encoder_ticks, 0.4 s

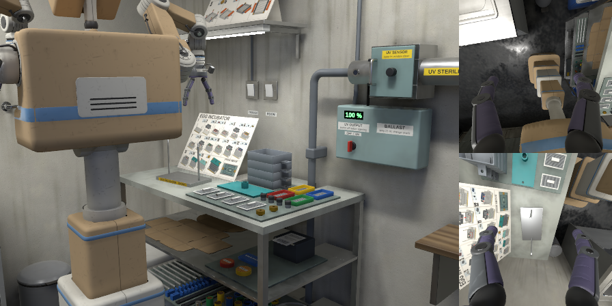R joints 138 -1 104 110 59 42 55, 290 -509 349, -4 1 -100, -19 98 2, 126, tips 0 -74 146, 0 74 147. L joints 142 1 -129 82 -61 55 -103, 431 123 398, 1 0 -100, -1 -100 0, 126, tips 0 75 146, 0 -74 147. Torso joints 637. Base. Camera -1223 432 458, 80 -58 -18, -59 -81 -1
3619,2033,3234,3297,2720,2525,2675,126,0,-74,146,0,74,147,3661,2059,583,2982,1359,2670,880,126,0,75,146,0,-74,147,637,0,0,2048

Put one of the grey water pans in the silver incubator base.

3551,2193,3186,3224,2695,2472,2589,126,0,-74,146,0,74,147,3661,2060,582,2982,1358,2671,879,126,0,75,146,0,-74,147,637,0,0,2048
